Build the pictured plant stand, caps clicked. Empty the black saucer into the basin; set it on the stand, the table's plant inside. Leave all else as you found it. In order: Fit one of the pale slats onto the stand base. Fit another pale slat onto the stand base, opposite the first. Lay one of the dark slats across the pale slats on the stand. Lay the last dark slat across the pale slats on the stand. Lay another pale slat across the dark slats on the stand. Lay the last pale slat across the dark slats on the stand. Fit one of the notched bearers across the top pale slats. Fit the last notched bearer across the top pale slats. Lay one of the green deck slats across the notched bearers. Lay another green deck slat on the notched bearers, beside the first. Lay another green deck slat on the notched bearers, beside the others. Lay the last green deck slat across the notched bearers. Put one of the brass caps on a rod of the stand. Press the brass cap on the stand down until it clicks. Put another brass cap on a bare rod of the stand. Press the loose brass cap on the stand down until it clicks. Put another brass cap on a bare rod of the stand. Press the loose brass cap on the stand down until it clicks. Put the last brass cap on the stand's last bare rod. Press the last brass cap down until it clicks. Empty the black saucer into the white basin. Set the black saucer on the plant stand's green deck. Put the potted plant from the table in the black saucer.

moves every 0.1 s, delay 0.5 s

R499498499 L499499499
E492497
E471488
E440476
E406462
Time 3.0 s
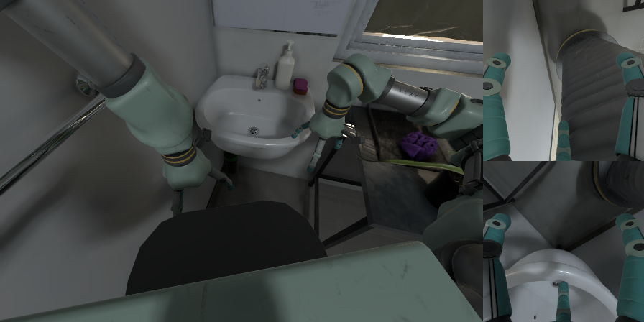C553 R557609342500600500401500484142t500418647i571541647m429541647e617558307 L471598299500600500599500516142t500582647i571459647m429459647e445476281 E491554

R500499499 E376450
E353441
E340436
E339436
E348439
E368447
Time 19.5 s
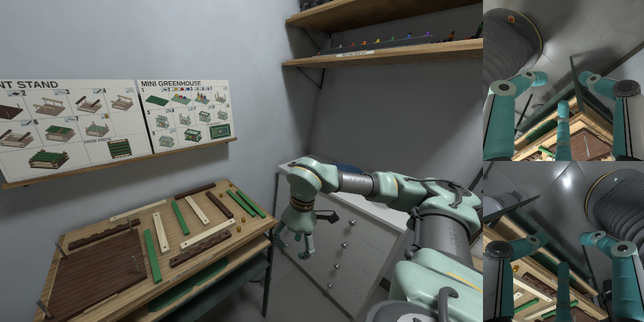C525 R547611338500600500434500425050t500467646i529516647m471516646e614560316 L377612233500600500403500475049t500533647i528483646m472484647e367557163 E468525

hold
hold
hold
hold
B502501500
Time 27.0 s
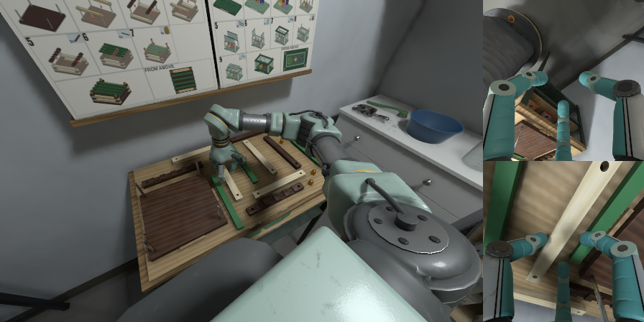C545 R481632363500600500410500456050t500467646i529516647m471516646e551574352 L377604230500600500405500470049t500533647i528483646m472484647e371550159 E466546

hold
Rt500508500i492496500m507496500
Rt500502500i496498499m503498499
Rt500509497i487492495m513493496
Rt500517493i477487488m522487489
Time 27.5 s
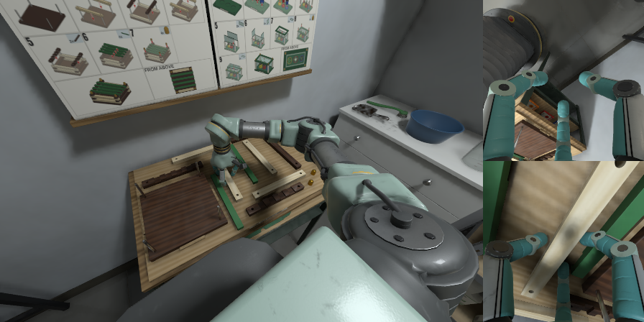C545 R482639363500600500410500456050t500467646i529516647m471516646e551578351 L377604230500600500405500470049t500533647i528483646m472484647e371550159 E466546

Rt500524489i472484483m528484484
Rt500524490i480486488m520486488
R501494499i486486491m514487491
R501485499t500525489i493486494m508487494
R498470499500497500500m507486494
R493456497500493500500t500523490i493485493m507485493
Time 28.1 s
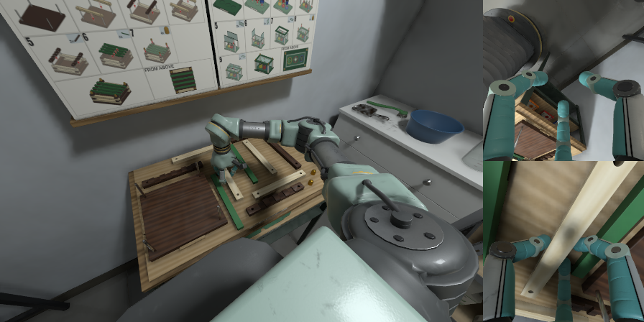C545 R482639363500600500410500456027t500473645i514511642m486511643e551578351 L377604230500600500405500470049t500533647i528483646m472484647e371550159 E466546

R487445495501487499500i494485494m506485493
R481440493501481499500t500522490i495485494m505485494
R475445491501474499500i497485494m504485494
R469456489501469499500t500522491i498485495m503485495
R465471487501465499500
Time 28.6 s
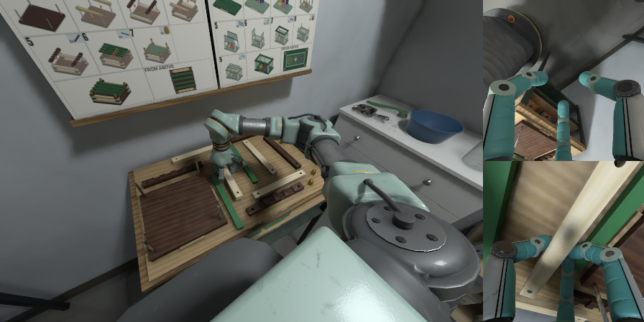C545 R481634363500600500411500455019t500473646i506511640m493511641e551576351 L377604230500600500405500470049t500533647i528483646m472484647e371550159 E466546

R462484487501463499500t500522491i498485496m502486495
R462493487501462500500i499486496
R462498487502462500500t500522491i500486497m501486496
R463498487502462500500
R463499487502462500500t500521491i501486497m499487497
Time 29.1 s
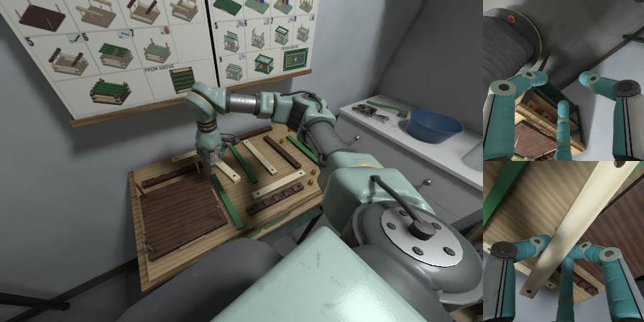C545 R472613360501600502430502429019t500472646i506511640m493510641e543562355 L377604230500600500405500470049t500533647i528483646m472484647e371550159 E466546

R463498487502462500500i502486497
R463498487502462501500m498487497
R463498488502463501500t500521491i503486497
R464498488502464500500
R469499490502469500500i504486498m497487498
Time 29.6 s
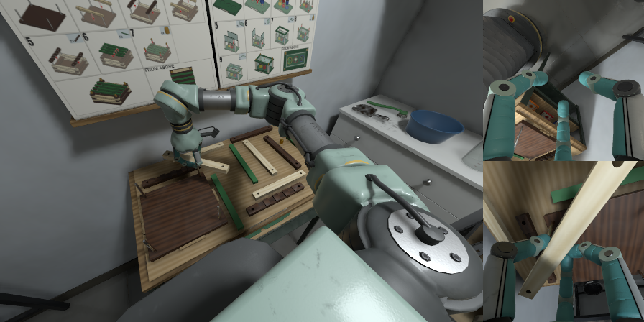C545 R455610355501600504478504403019t500472646i507510641m493510641e527555354 L377604230500600500405500470049t500533647i528483646m472484647e371550159 E466546

R478501492501476500500
R488502495500485501500
R495501497
hold
hold
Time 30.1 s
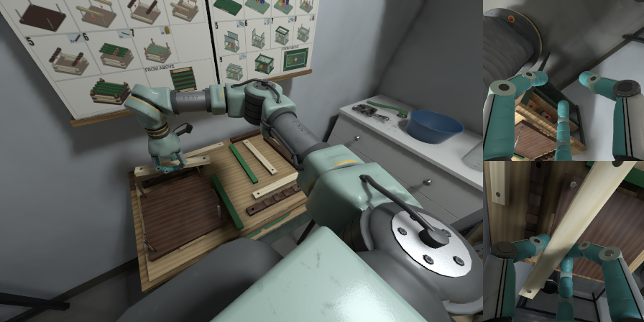C545 R439610350498600506531506405019t500472646i507510641m492510641e512552351 L377604230500600500405500470049t500533647i528483646m472484647e371550159 E466546

Ri504486498m496486498
hold
hold
R502501499500500499500
R503503499
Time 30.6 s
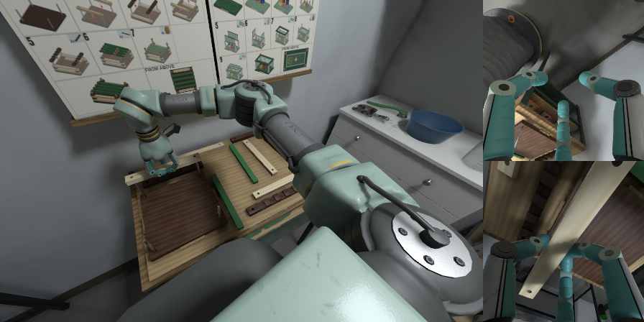C545 R434611348496600506548507412020t500472646i507510641m492510641e507551348 L377604230500600500405500470049t500533647i528483646m472484647e371550159 E466546

R503504499
R503504499499500499500
R502505499
R502505499
R502506499
R502505500
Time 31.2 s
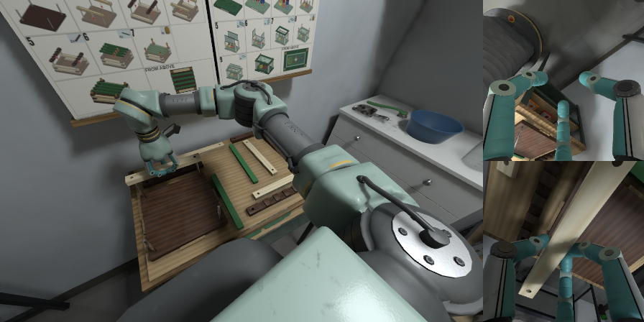C545 R434612348497600506548506412020t500471646i508509641m491509642e507551348 L377604230500600500405500470049t500533647i528483646m472484647e371550159 E466546

R502505500
R501505500
hold
Rt500520492i493491494m507492494
hold
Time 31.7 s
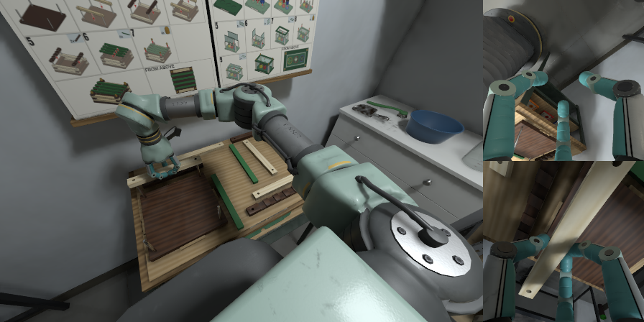C545 R434614348498600505548505412020t500471646i508509641m491509642e506553348 L377604230500600500405500470049t500533647i528483646m472484647e371550159 E466546

hold
hold
hold
Ri495490495m505490495
R503498499
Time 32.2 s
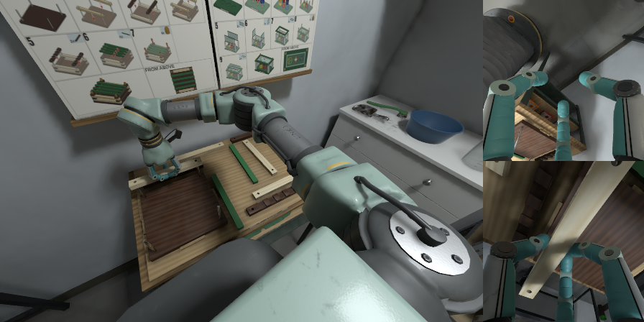C545 R434616348498600505548505412020t500471646i508510641m492510642e506554348 L377604230500600500405500470049t500533647i528483646m472484647e371550159 E466546

hold
hold
Ri495491496m504491496
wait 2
R502507500
R502517500
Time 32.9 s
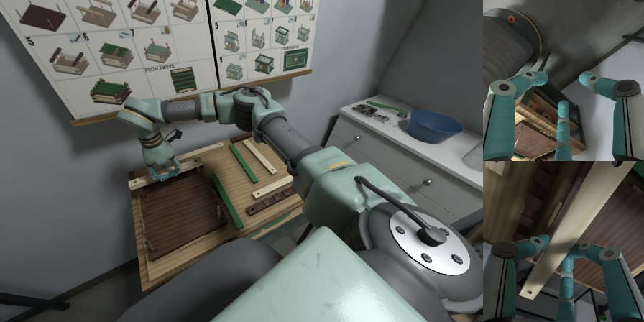C545 R435617348498600505548505412020t500472646i507510641m493510641e506554348 L377604230500600500405500470049t500533647i528483646m472484647e371550159 E466546

R502528500500500499500
R502532500
R501534500t500518493i496491496
R502533499501500500500
R502526499
R502518499
hold
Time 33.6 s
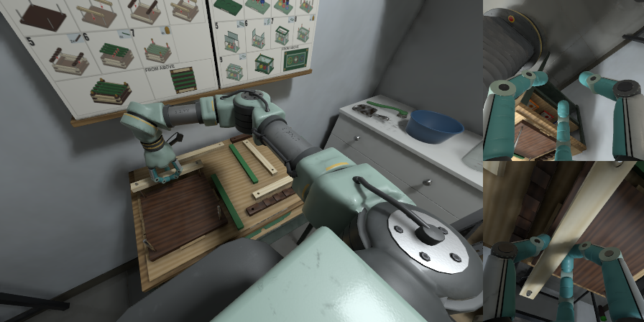C545 R435621348498600505548505412020t500472646i507511641m493511641e506557348 L377604230500600500405500470049t500533647i528483646m472484647e371550159 E466546

hold
R502500500
hold
hold
Rt500509497i498495498m502496498
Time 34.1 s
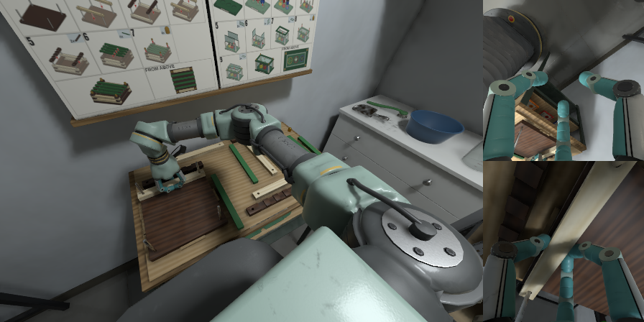C545 R435634348499600506548505412020t500472646i507511641m493511641e505565347 L377604230500600500405500470049t500533647i528483646m472484647e371550159 E466546

Rt500499500i499500500m501500500
Rt500498500i501501500m499501500
Rt500497500i503501500m497501500
Rt500497500i504501500m496501500
R501499500t500494500i513505503m488505503
Rt500496500i515504504m486504504
Rt500499500i515504504m486503504
Rt500502500i510502503m490502503
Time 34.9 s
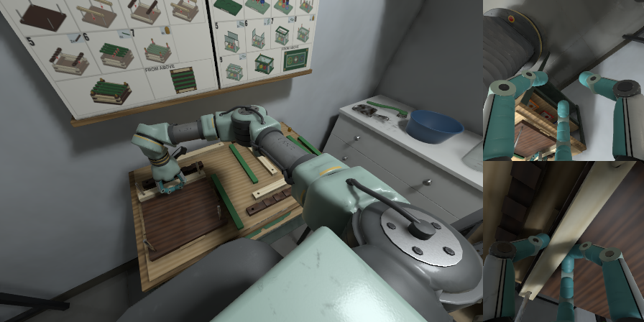C545 R435635348499600506548505412023t500470647i507512641m492512641e505566347 L377604230500600500405500470049t500533647i528483646m472484647e371550160 E466546

Ri507501502m492501503
R501496499m492502502
R501490499i504500501m492502502
R502482500m492502502
R503474501i501500500m498501500
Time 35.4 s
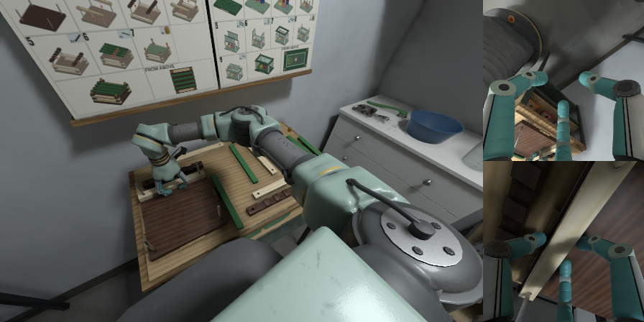C545 R435635348499600506548505412044t500465647i523516645m478515644e505566347 L377604230500600500405500470049t500533647i528483646m472484647e371550159 E466546

R511467505500504500500m502500500
R522461510500511500500m503499499
R534458518499518500500
R543459523499522500500
R550466527499525500500
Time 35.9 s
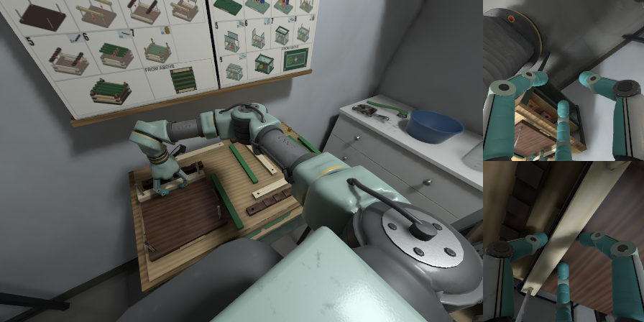C545 R435632348499600506548505412052t500467647i529516647m468517647e505564347 L377604230500600500405501470049t500533647i528483646m472484647e371550159 E466546

R554475529499528500500
R557485530498531500500
R559493531498532500500
R559500531498532500500
R560506532499531500500e548511502
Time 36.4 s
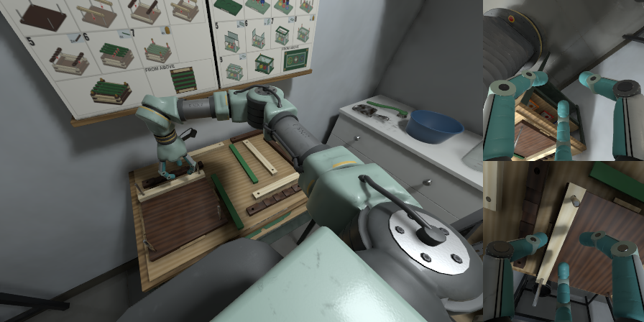C545 R445616354500600505530505405050t500467647i529516647m471517646e514555351 L377604230500600500405501470049t500533647i528483646m472484647e371550159 E466546

R559511531499530500500e548516499
R558515531500530501500e547515497
R557517531500530501500e543516495
R557519531500530501500e540513494
R557520531499530501500e538514492
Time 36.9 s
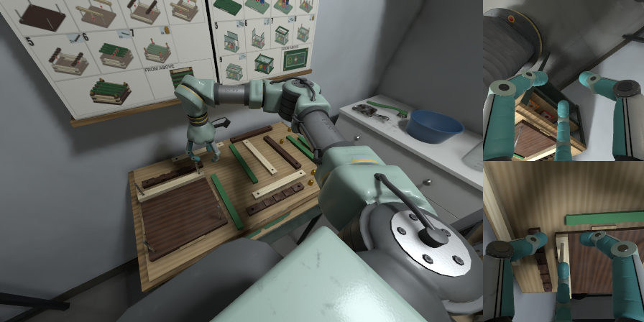C545 R469612367501600503485503401050t500467647i529516647m471516646e536553355 L377604230500600500405501470049t500533647i528483646m472484647e371550159 E466546

R557521530499529501500
R556520529499529501500
R555519528500528500500
R546519524500524500500
R532519516500517500500
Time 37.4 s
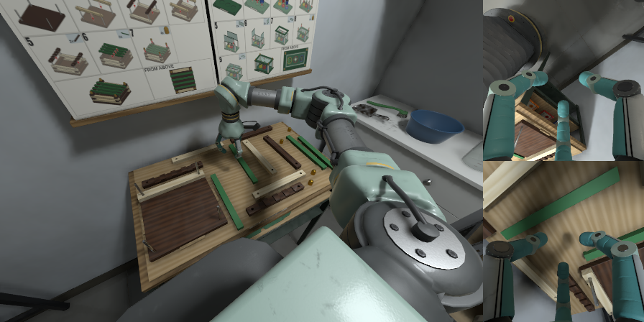C545 R492618380501600501445502417050t500467647i529516647m471516646e556559354 L377604230500600500405500470049t500533647i528483646m472484647e371550159 E466546

R517516508
hold
hold
R500499499
hold
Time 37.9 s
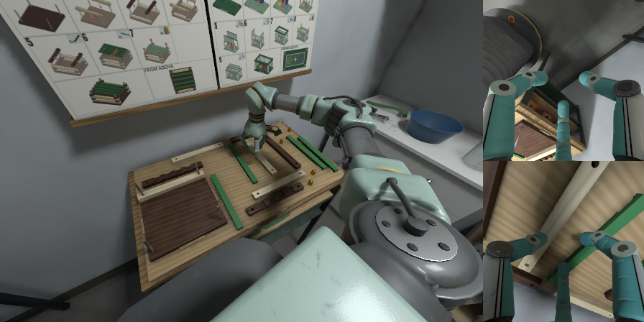C545 R514627392500600500417500445050t500467647i529516647m471516646e569563350 L377604230500600500405500470049t500533647i528483646m472484647e371550159 E466546

hold
hold
hold
R499499499
hold
hold
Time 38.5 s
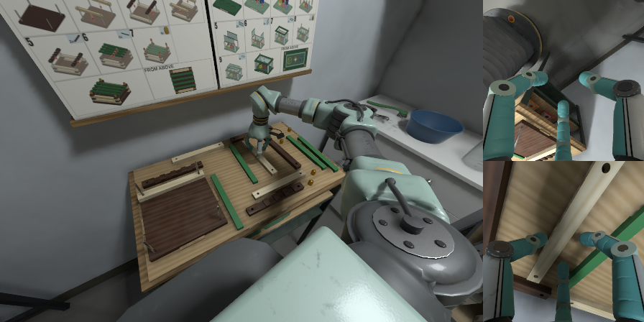C545 R517631394500600500414500449050t500467647i529516647m471516646e571565349 L377604230500600500405500470049t500533647i528483646m472484647e371550159 E466546

hold
R500507499500501500500
R500516499
R500523499501501500500
R501522499
R501514499
hold
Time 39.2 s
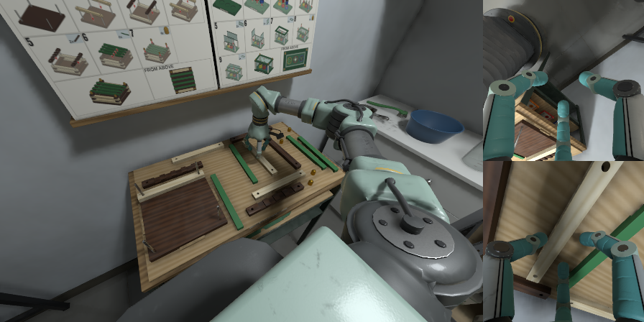C545 R516631394500600500414500449050t500467647i529516647m471516646e571565349 L377604230500600500405500470049t500533647i528483646m472484647e371550159 E466546

R501501499
hold
hold
hold
Rt500504500i497498500m503498500
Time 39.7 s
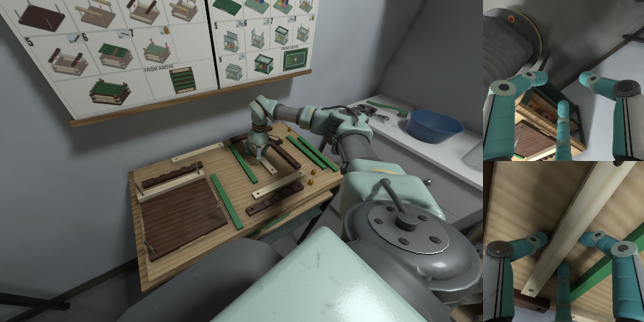C545 R516639394500600500414500450050t500467647i529516647m471516646e570569349 L377604230500600500405500470049t500533647i528483646m472484647e371550159 E466546

Rt500511500i491495500m510495500
Rt500506498i492496498m507496498
Rt500513495i482490493m517490493
Rt500520490i476485486m524485486
Rt500522489i478485486m523485486
R500496499t500526488i484485490m516485490
R500489498t500524490i487486491m513486491
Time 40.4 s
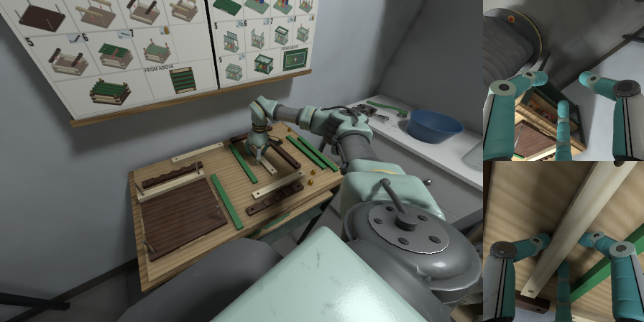C545 R516639394500600500414500450041t500472647i525514647m476514647e570570349 L377604230500600500405500470049t500533647i528483646m472484647e371550159 E466546

R498479495500499500500
R491470483500493500500
R482465470500486500500t500523490i491487492m509487492
R474465458500480499500t500521491i492488494m507488494
R471467452501477499500t500520491i494489494m506489494
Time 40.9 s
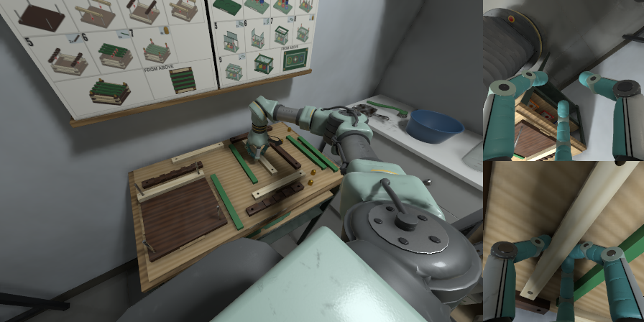C545 R516639394500600500414500450020t500473646i507512640m493512640e570570349 L377604230500600500405500470049t500533647i528483646m472484647e371550159 E466546

R469468450501476499500t500519492i495489495m505489495
R469469449501475500500m504490495
R469469449500475499500t500518493i496490496m504490496
R469471448500475499500
R468474447500475499500
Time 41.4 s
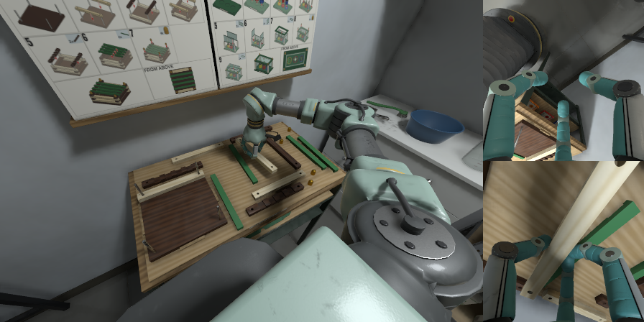C545 R510627384501600501423501437020t500473646i506512641m493512641e571565349 L377604230500600500405500470049t500533647i528483646m472484647e371550159 E466546

R467479446500475500500
R466485445500474500500i497490497m503491497
R466490444501473500500t500517493
R466495443501473500500
R466497443501473500500i497491496
